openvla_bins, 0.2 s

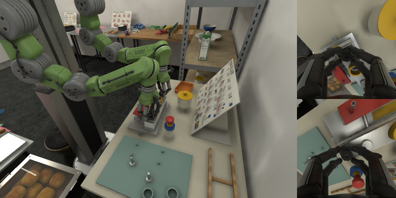R 7 77 731, 4 79 62, 71 -46 53, 23, tips 18 -20 146, 18 20 147, -18 20 147, -18 -20 147. L 77 -39 874, 4 78 62, 62 46 -63, 22, tips 19 19 147, 18 -19 147, -18 -20 146, -18 20 146. Camera 633, -5 -78 -62

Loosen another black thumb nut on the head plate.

128 128 128 132 193 180 48 128 128 128 128 128 128 128 128 128 128 128 128 128 129 128 132 191 178 46 128 128 128 128 128 128 128 128 128 128 128 128
